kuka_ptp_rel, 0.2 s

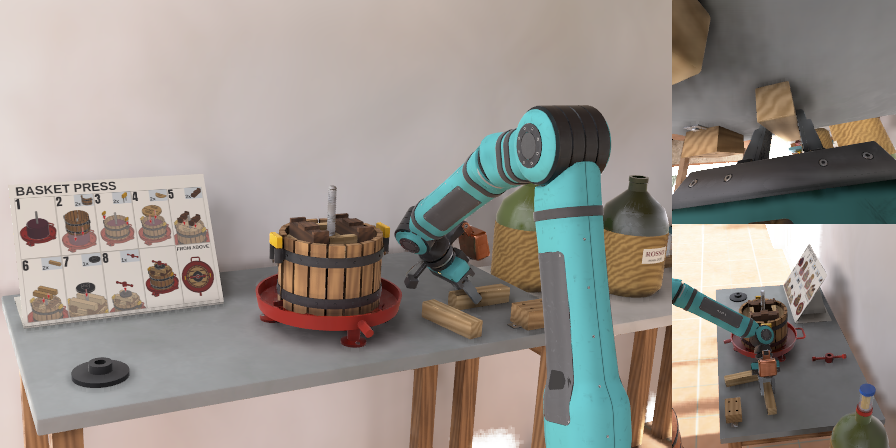R joints 14 12 111 -49 61 109, 680 -312 27, -8 -67 -74, 99 -11 -1, 33. Base. Camera -639 972 660, 80 -55 -26, -56 -83 4

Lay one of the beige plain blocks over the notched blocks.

PTP_REL {A1 -0.03, A2 -0.40, A3 -0.13, A4 0.16, A5 0.03, A6 -0.45}
GRIP(0.0)
